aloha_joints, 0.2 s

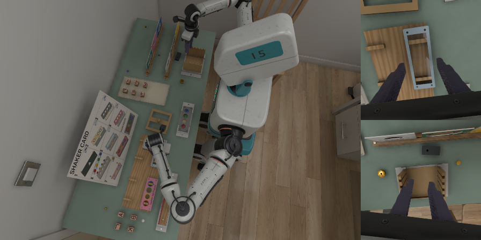R joints 131 76 -120 123 -76 93 55, 352 -339 155, 0 1 -100, -18 -98 -1, 32. L joints 110 69 -118 127 90 -78 -31, 356 290 55, 1 0 -100, -100 -5 -1, 70. Torso joints 315. Base. Camera 223 479 1191, 5 -33 -94, -97 -25 3
[1.923, 1.201, -2.065, 2.212, 1.570, -1.359, -0.536, 0.55, 2.282, 1.331, -2.093, 2.142, -1.334, 1.622, 0.959, 0.25, 0.315, 0.000, 0.000, 0.000]

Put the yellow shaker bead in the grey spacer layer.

[1.920, 1.199, -2.067, 2.211, 1.567, -1.357, -0.534, 0.55, 2.265, 1.408, -2.071, 2.002, -1.397, 1.698, 0.762, 0.25, 0.316, 0.000, 0.000, 0.000]
